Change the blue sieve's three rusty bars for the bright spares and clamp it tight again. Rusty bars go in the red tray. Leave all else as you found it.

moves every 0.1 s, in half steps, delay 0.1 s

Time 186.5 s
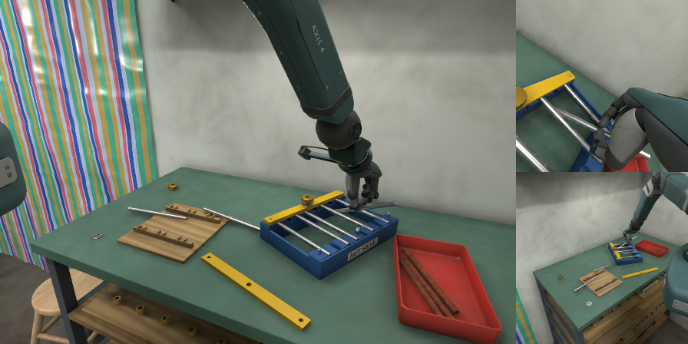C521 R557582405509600498575495566000t517535607i519555609m506544563e487465350

R500474518498494499500
R501466521497494497500
R499470520497494497500
R498472522498494499500
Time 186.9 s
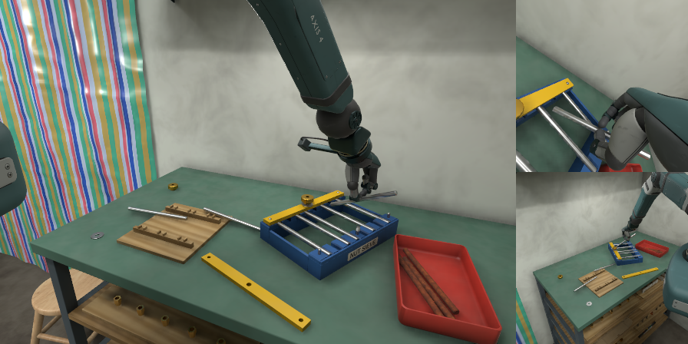C521 R558577408510599497573495568000t517535607i519555609m506544563e485463350

R495478522
R493488518500498500500
R493498515
R495510506502500501500
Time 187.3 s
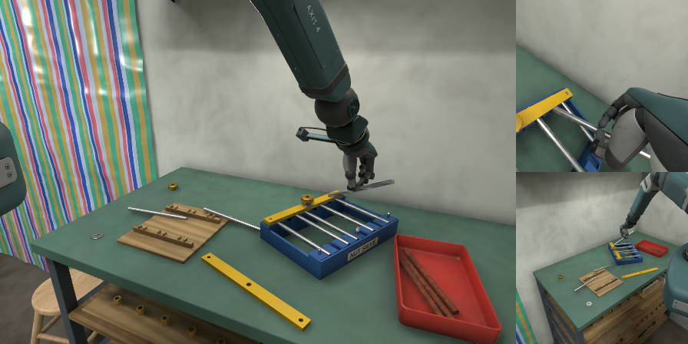C521 R557574412510599497571495570000t517535607i519555609m506544563e484461351

R500518500
R504520495502502501500
R504518495
R502520494502502501500
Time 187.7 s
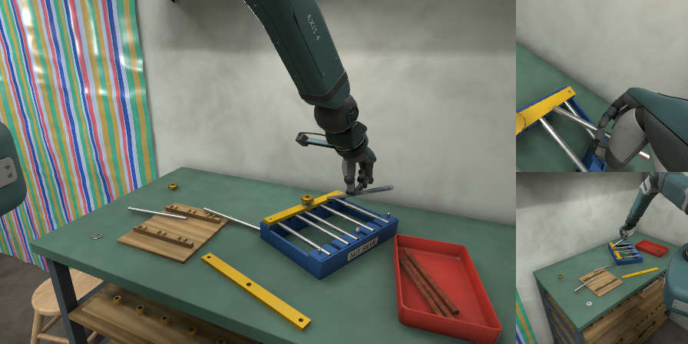C521 R557577412509600498572495570000t517535607i519555609m506544563e484464352

R502522494
R504522495500502500500
R503522497
R501522496500502500500
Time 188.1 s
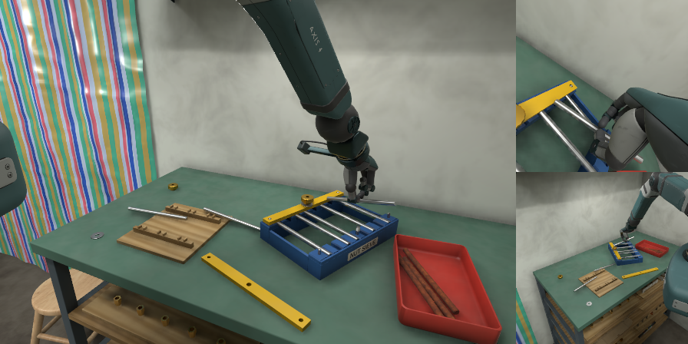C521 R558581411509600498573495568000t517535607i519555609m506544563e486467352

R501520496
R503520497502502501500
R504522495t501509496i501493496m500501500
R504522495502502501500
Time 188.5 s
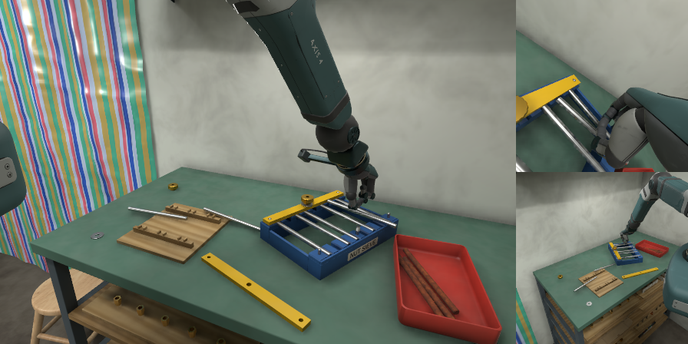C521 R558586410509600498574495567000t518539605i520550606m506544563e486470352

R502520494i501492496
R503512497t501509495
R500510497500500500500
hold
